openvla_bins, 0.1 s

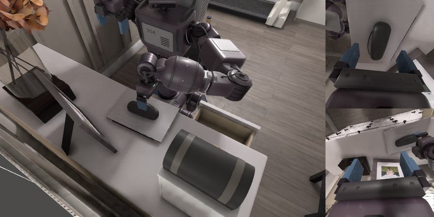R -191 -324 734, 1 58 82, 85 43 -31, 94. L -63 -42 815, -4 67 74, -40 67 -62, 94. Camera 1829, -1 -58 -82

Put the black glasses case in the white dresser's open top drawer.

128 128 128 128 128 128 255 128 129 130 128 128 128 241
